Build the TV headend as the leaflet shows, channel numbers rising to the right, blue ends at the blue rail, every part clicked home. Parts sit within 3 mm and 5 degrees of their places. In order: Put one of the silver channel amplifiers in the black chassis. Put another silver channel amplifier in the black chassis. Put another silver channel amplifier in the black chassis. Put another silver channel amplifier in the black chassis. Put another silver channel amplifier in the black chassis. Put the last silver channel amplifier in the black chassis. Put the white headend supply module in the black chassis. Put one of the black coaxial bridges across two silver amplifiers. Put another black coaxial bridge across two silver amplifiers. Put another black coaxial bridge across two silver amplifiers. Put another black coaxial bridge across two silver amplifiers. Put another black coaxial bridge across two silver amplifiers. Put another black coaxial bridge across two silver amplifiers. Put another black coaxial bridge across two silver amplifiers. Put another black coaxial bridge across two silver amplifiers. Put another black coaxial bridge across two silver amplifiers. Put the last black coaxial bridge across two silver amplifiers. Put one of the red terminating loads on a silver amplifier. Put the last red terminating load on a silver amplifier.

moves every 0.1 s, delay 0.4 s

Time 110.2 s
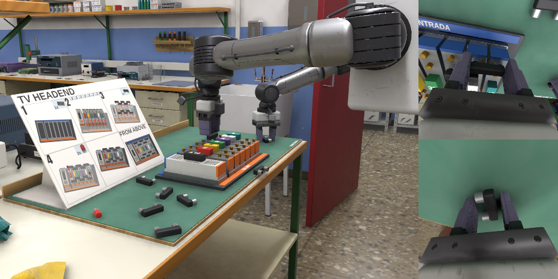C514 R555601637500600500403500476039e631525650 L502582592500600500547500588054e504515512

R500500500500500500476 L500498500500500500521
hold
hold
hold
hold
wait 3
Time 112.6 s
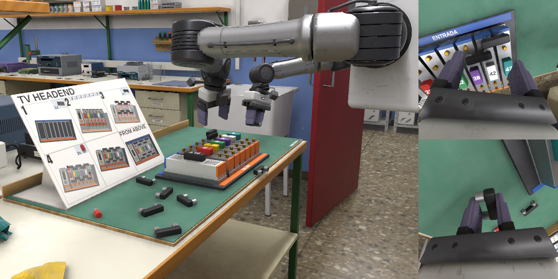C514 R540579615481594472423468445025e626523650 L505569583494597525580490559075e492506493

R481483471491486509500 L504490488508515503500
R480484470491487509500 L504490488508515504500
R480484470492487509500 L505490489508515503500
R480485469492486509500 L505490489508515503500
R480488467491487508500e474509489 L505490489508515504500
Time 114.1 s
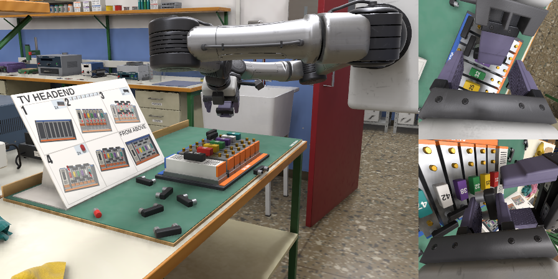C514 R514561571483564425486423437025e596533639 L513557568514577562598499479075e485506462

hold
hold
R500500500
L500500500501500500469
hold
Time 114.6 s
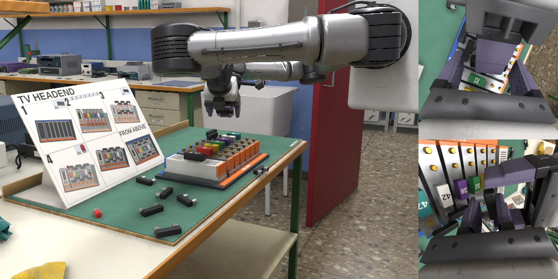C514 R514561572483564425486423437025e596534639 L514560571514577562597500478075e485508465

hold
hold
hold
hold
hold
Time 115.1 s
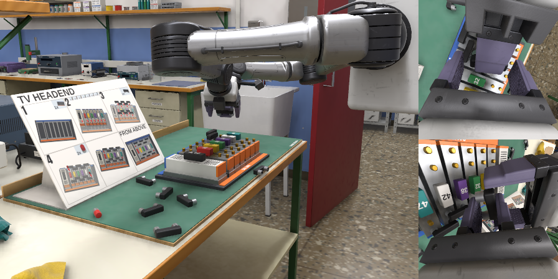C514 R514561572483564425486423437025e596534639 L514560571514576563597500478070e485508465

hold
hold
hold
R500500500500500500514
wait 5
R500498502
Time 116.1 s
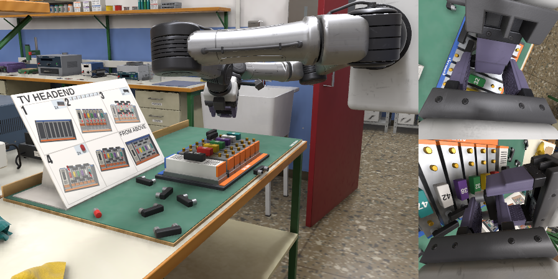C514 R514561572483564425485423437025e596534639 L514560571514576563597500478054e485508465

R501495505 L500501498
R502492511500501500500 L499503496499499500500
R502490517500503498500 L499505495499498499500
R500493520501506496500 L500506495498496499500
R496500520503511494500 L501506495496492498500
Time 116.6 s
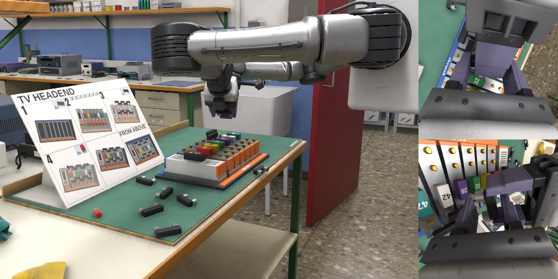C514 R514560572483564425486423437039e596534639 L514560571514576563597500478054e485508465

R493506518504515492500e504489505 L503506496494489497500
R492509517504516491500 L504505498493488497500
R492511518504517491500 L505505500493487497500
R492513517504517491500 L505505500493487497500
R492513516504517491500 L505505499493487497500
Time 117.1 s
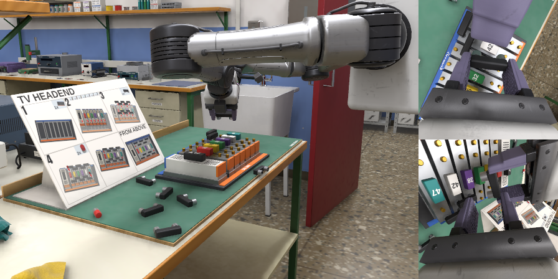C514 R513557581479567429475426438039e600530642 L514563569511578561599498484054e485509464

R492512516505516491500 L505504499493487497500
R491512516505516491500 L505504500493488497500
R492513516504517491500 L506504500493488497500
R492513516504517491500 L506504500493487497500e503497515
R493513516505517491500 L505504500493487497500
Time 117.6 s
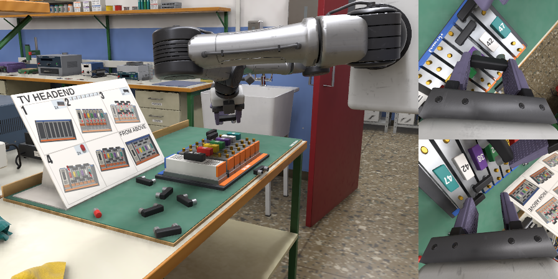C514 R509563590471576442445437445039e600527643 L516566568503585552599491509054e486510469

R492512516505517492500 L505504500492487497500
R493513516504517491500e492494498 L505505500492487497500
R493513515504516491500 L506505500493487497500
R493512516504516491500 L506504500493487497500
R493513515504517491500 L505504500493487497500
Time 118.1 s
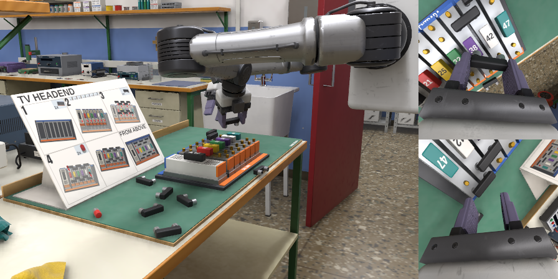C514 R505570598469585458421453461039e597525642 L519568568497591541594488533054e487510476

R494513515505517491500 L505505500493488497500
R494514515505517491500 L506505499493488497500
R493514515504517491500 L506504499493487497500
R493514514504517491500 L506505500493487497500
R494514514504516491500 L505505500493487497500e505502512
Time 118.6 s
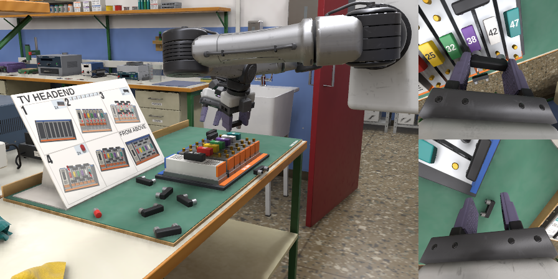C514 R501577607474593474406469486039e591523640 L522570568494596527582489557054e489511484

R495514514504516491500 L505506500493487497500e504500510
R495514513505517491500 L504506500493487497500
R496515512505516491500 L503506499494488497500
R496515510504516492500 L502507499495490497500
R497514508503513493500 L502507499496493498500
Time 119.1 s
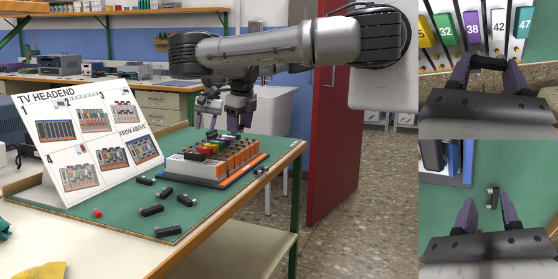C514 R497585615484598488402486515039e583523635 L525573568495599512565494576054e491513490

R499509505502509495500 L501506500497496499500
R500505503502505497500 L500504500
R500502501501502499500
hold
L500500500
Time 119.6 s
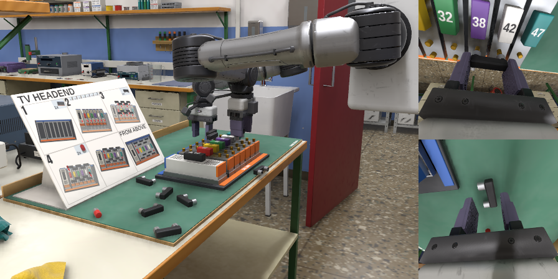C514 R495593620498600498409499542039e575526628 L526577567499600501548499588054e493515494

hold
hold
R500501500500498500500 L500502500
R500503499500497500500e498498499 L500504500
R500504499500496500500 L500506500
R500504499500495500500 L500506500
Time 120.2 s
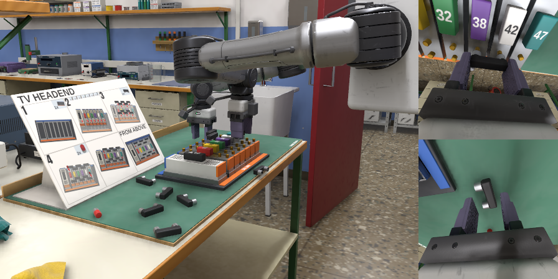C514 R495594621500600500411500546039e573526627 L527578567500600500547500588054e494515494

R500506499500496500500 L500508500
R500507498500497500500 L500511500
R500508499 L500513500
R500509500 L500515500
R501509501 L500516500
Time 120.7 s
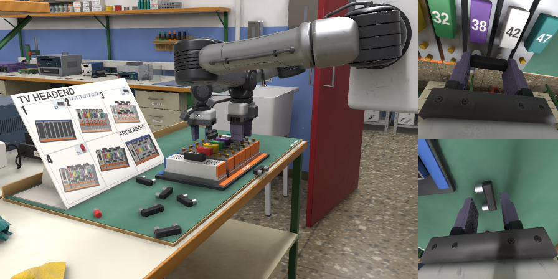C514 R495596621500600500408500540039e573526626 L527580567500600500547500588054e494517495

R501507500 L500514500
R501503500 L500507500
L500500500
L500498500
hold
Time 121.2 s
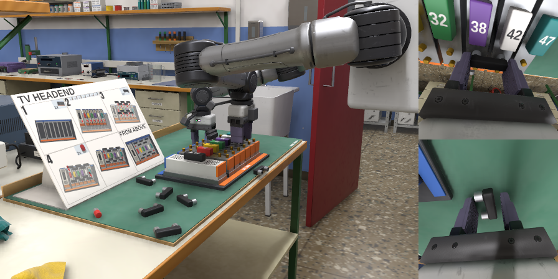C514 R495600621500600500408500538039e572528625 L527582567500600500547500588054e494518495

hold
hold
hold
hold
L500497500
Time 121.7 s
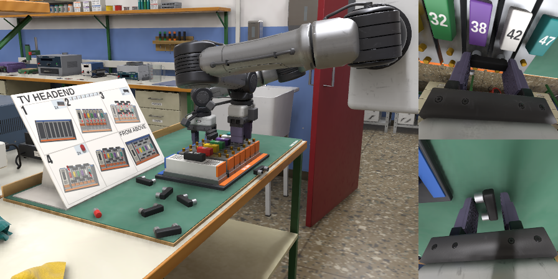C514 R495601621500600500408500538039e572529625 L527582567500600500547500588054e494518494

hold
L500496500
hold
hold
L500500500
hold
hold
hold
R500500500500500500476 L500500500500500500521
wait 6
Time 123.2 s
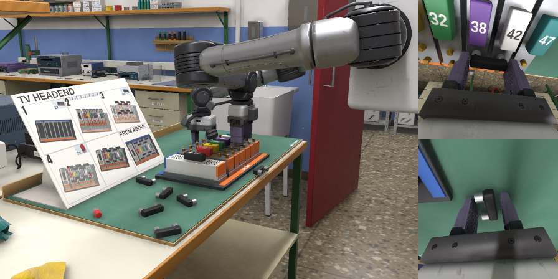C514 R495601621500600500408500538039e572529625 L527582567500600500547500588062e494518494

hold
hold
hold
R500499500 L500498500
R500495500500499501500 L500492500500499499500
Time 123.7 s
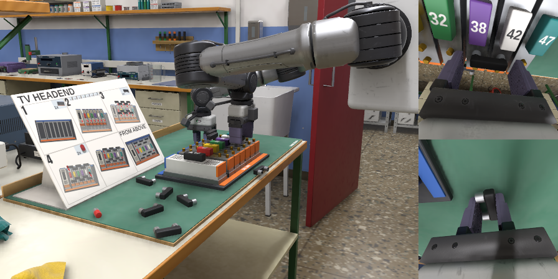C514 R495601621500600500408500538025e572529625 L527582567500600500547500588075e494518494

R500488499500497502500 L499487500501497498500
R500480498499494505500 L498485500501494496500
R501474497498490508500 L497485500501490494500
R503470495498487510500 L495486500501487493500
R504469492497486511500 L494487499501485492500
R506470489497485512500 L493488498501485491500
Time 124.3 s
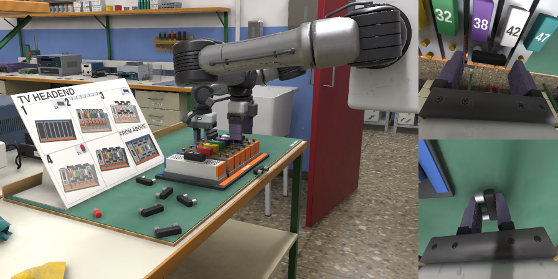C514 R495598620499600500407499537025e573528626 L527579567501600500545499589075e494517494

R508472486497485512500 L492487498501485490500
R510473484497485512500e524490516 L492486498501485491500
R511474482497485512500 L492486498502485491500
R512475481497485512500 L492486498502485491500
R513478479497485512500 L491486498501485491500e495498484
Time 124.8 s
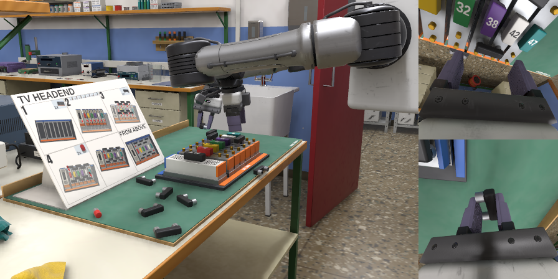C514 R497581616479597492403480512025e584522636 L523570567516599505520492598075e491517488

R513480477497485512500 L491485498501485491500e496498487
R513481477497485512500 L491485499501484491500e496499485
R513483476497485511500 L492487499501485491500
R514484475498485512500 L492487499502485491500
R514486473498484512500 L492487500502485491500
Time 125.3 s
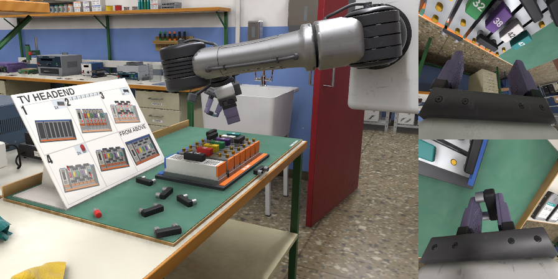C514 R504568606461590479410458487025e597519644 L519563566530594514490488599075e489517480

R513489472497484512500 L492488500501485491500
R511491471497485512500 L492489501501485491500
R508496468497485512500 L493490502502484491500
R504502464497486511500e497510497 L495493504502484491500
R500507465498488510500e491510495 L496496505501485491500
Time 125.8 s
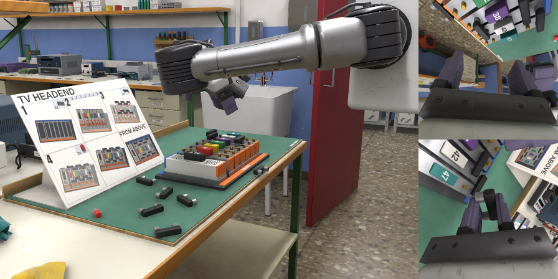C514 R510560594452580464426441468025e606519647 L515556565538589526463489592075e487518472

R497508473498491507500e490511494 L498500508501486491500
R496507484499494504500 L501505511501488493500
R498504493 L506511513501492495500
L509515513501496497500
L508514510501498499500
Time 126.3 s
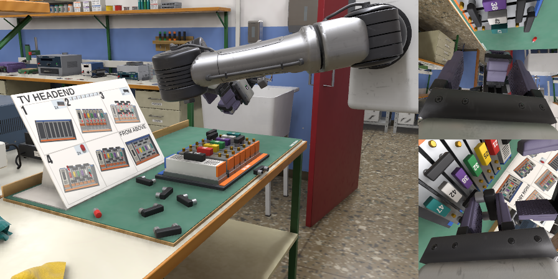C514 R514559575448566446453425454025e606524646 L511551567544580541435497576075e487520467

L505509505
L502504502
hold
L500500500
hold
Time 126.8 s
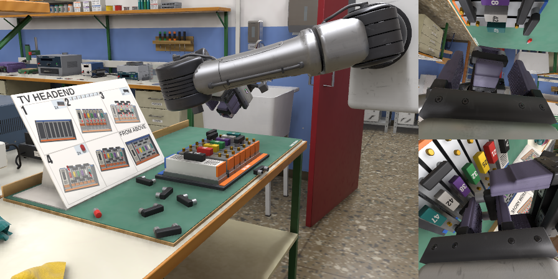C514 R513561572448565444456424453025e604526645 L514557573544576547427500568075e488525469

hold
hold
L500501500
L500502500
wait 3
L500500500500500500469
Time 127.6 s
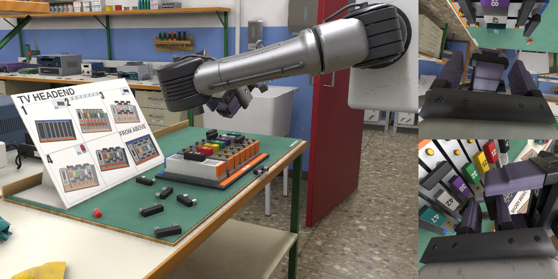C514 R513561572448565444456424453025e604526645 L515558573544576547427500568075e488526470

hold
hold
hold
hold
hold
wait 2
